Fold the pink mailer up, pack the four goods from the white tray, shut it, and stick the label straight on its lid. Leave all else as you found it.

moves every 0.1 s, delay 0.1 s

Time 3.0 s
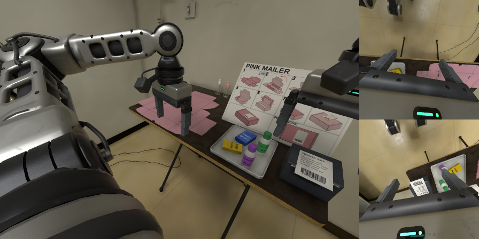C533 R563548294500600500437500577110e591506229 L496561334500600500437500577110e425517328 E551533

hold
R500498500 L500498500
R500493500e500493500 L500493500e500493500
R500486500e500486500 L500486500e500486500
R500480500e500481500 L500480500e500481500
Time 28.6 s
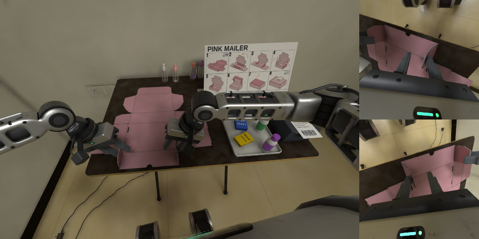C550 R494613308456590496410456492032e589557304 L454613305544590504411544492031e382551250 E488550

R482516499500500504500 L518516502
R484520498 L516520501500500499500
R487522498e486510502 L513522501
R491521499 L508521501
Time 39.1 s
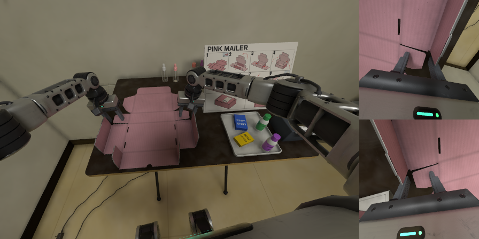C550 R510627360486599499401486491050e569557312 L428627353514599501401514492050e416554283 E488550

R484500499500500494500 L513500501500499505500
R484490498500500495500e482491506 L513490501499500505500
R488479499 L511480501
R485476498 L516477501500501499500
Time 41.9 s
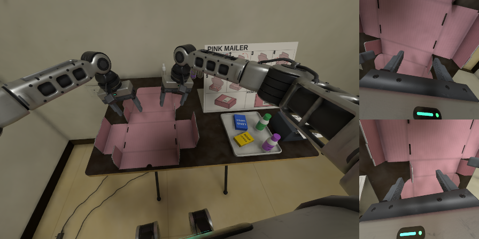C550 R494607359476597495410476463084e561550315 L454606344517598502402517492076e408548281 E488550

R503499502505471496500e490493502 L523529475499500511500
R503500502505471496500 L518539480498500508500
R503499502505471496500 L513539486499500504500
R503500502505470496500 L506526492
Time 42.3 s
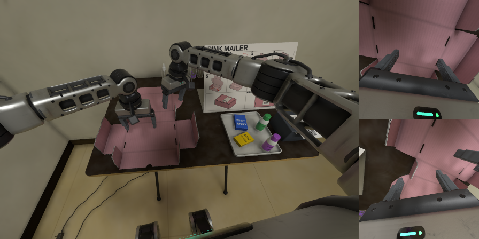C550 R495607360485599493434484427084e556547316 L464618333501600500400501492100e413551283 E488550

R503500502505470496500 L502509497
R503499502505471496500
R503499502505471496500e496493502
R503500502505471496500
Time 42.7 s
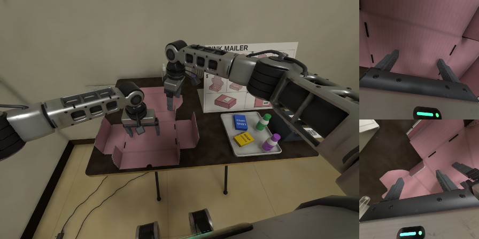C550 R496607361494600495472494404084e554546316 L466624331500600500400500492100e414554282 E488550

R502500502504473496500
R502499501502483497500
R501499500501494499500
hold
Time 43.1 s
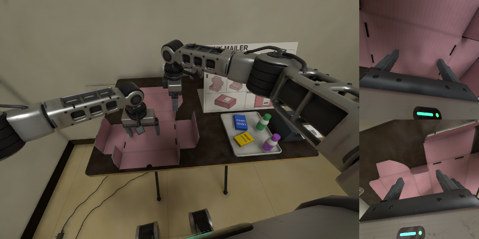C550 R497607362500600500508500400084e553544316 L466624331500600500400500492100e414554282 E488550

R500501500
hold
hold
R499516499 L500508500
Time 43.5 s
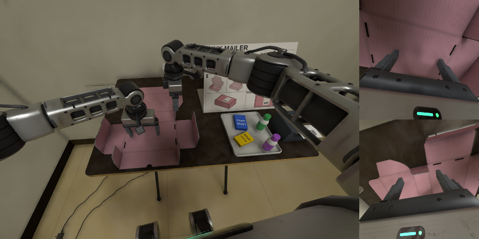C550 R497607362500600500509500400084e553544316 L466624331500600500400500492100e414554282 E488550

R499532498 L500516500
R499538497 L501520500
R498534497 L501517500
R499522495 L501516499
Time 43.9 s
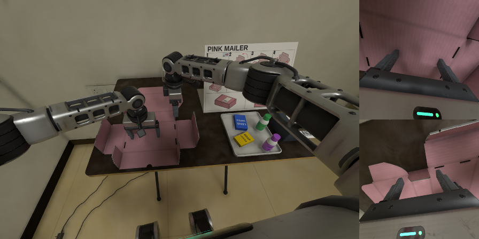C550 R497618361500600500509500400084e551549315 L465628331500600500400500491100e415556282 E488550

R500508493
R501493491e513494503
R501485487
R501483483
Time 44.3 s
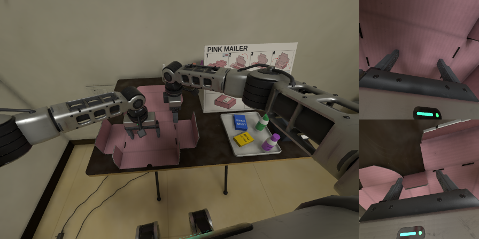C550 R497621359500600501509501400085e553551315 L465629332500600500400500491100e415557283 E488550

R501485481
R502489478
R502492475
R502497473
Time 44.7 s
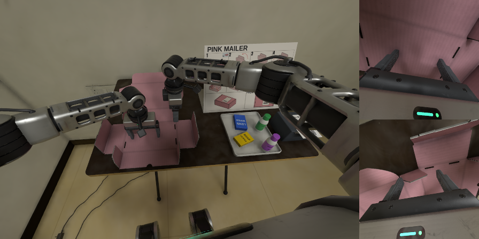C550 R497613352499600503509503400085e560548316 L465629332500600500400500491100e415557283 E488550

R503501473
R503505473
R503509473
R503514474e508504498
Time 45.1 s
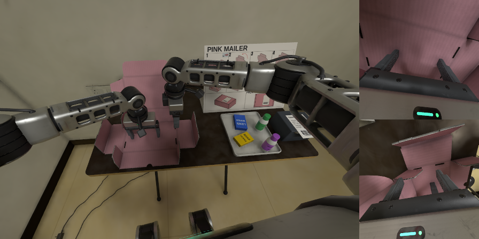C550 R498611342499600503509503400084e566548316 L465629332500600500400500491100e415557283 E488550

R503517478
R502514488
R502509496
hold
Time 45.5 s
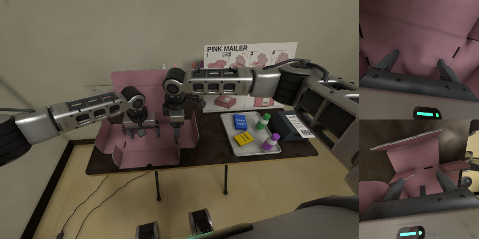C550 R499614333499600503509503400083e568549315 L465628332500600501400500491100e415557283 E488550

R501505500
R501491499
R501478497
R501476487
R503485475
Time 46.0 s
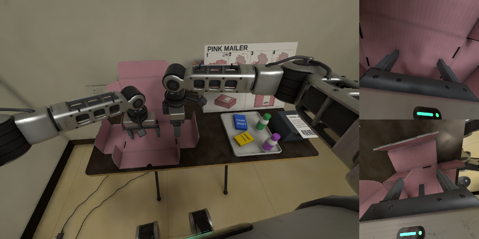C550 R499609332500600501509501400084e569547315 L465628332500600500400500491100e415557283 E488550

R503495468
R503502465
R503505464
R503505467
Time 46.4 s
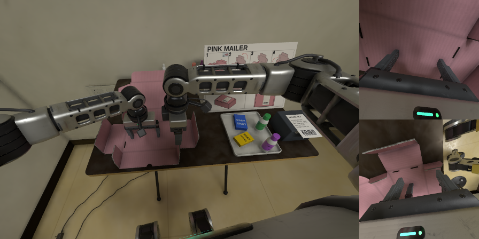C550 R500605319500600501509501400084e572546315 L465628332500600500400500491100e415557283 E488550

R502504480
hold
R500501501
hold
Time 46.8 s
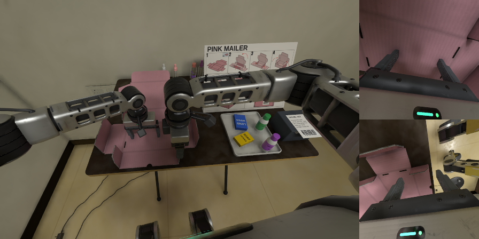C550 R501606309500600501509501400084e573548314 L465628332500600500400500491100e415557283 E488550

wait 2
R499501502
R499502503
R499502503
hold
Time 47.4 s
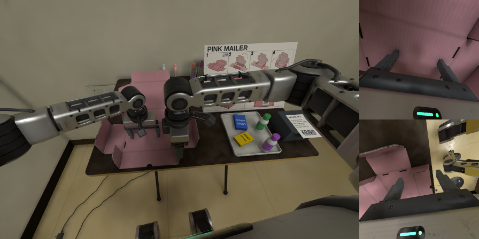C550 R501606310500600500509500400084e573548314 L465628332500600500400500491100e415557283 E488550

hold
R500517502e499504499
R500532502
R500538502
R500535503
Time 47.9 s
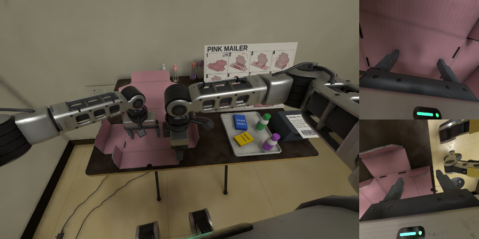C550 R501613310500600500509500400084e573551314 L465628332500600500400500491100e415557283 E488550

R500523506
R499507509
R499492512503500500500
R499482514505500501500
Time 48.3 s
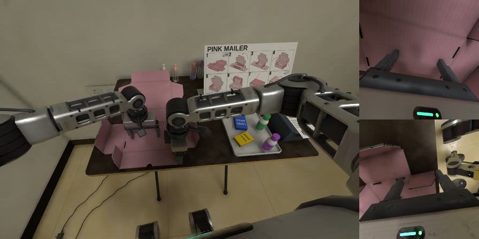C550 R501623312500600500509500400084e572555312 L465628332500600500400500491100e415557283 E488550

R499479518507500501500
R499481520507500501500
R498483522507501501500
R499487525507501500493
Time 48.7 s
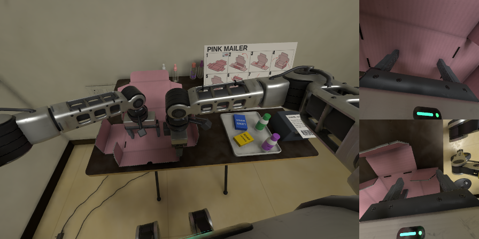C550 R500615317499600508510508401085e573551314 L466628332500600501400500491099e416557283 E488550

R499491527508501500500
R500503497498500500500 L500502501500500500500
R500507488
hold
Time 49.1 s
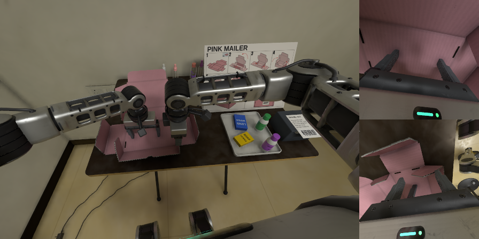C550 R500611321499599512509512401078e573549314 L466628332500600501400500491100e416556283 E488550

hold
hold
R501501494501500500506 L500505499
R502503489500499500500 L499509497
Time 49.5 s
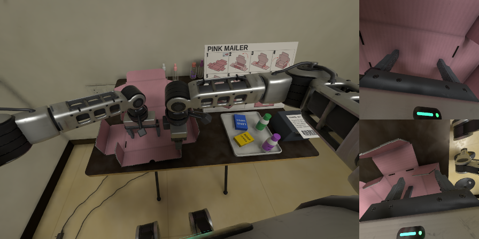C550 R500612320499599511509511401078e573549313 L466628332500600501400500491099e416556282 E488550

R505513491494496499500 L499513496
R506522497489493498500 L499517495
R504518503492494499500
R500507508
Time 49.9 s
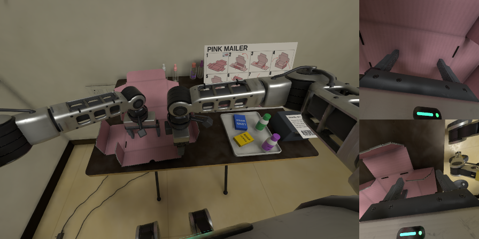C550 R502617317500600503515503401084e573552313 L466628332500600502400500491099e415557283 E488550

R499496511501500500500
R498490511504500500500
R497488512505500501500
R497489514505500501500
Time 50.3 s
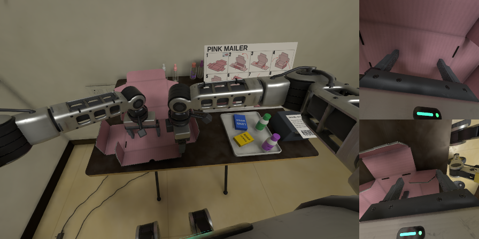C550 R502616320499600504517504402084e573551313 L466628332500600502400500491099e415557283 E488550

R498490515505500501500
R497491516505500501500
R497492517505500501500
R497494518505500501495
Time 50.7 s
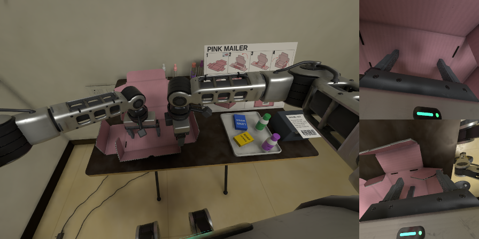C550 R501612325498599510517511402084e573549314 L466628333500600502400500491099e415557283 E488550

R497496518506501501500
R498498517506501501491e498494502
R498501516506500501500
R498503516506500500495
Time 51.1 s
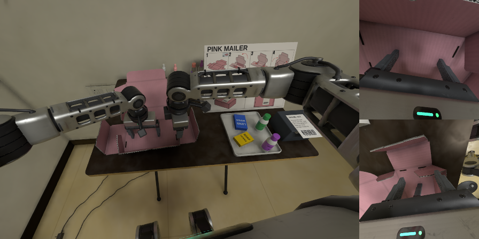C550 R500609331497598517517518403076e573547315 L466628333500600502400500491099e415557283 E488550

R498505516505500500500
R498506515505500501495
R498508514506500501500
R499510513505500501500
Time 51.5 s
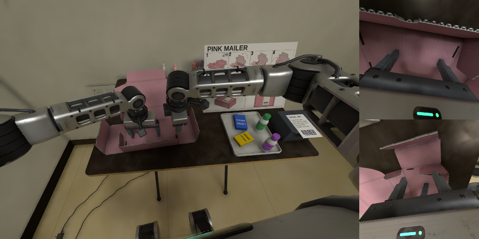C550 R499609337496597524517525405066e572546315 L466628332500600502400500491099e415557283 E488550

R499509508503500500500
hold
hold
L499495495
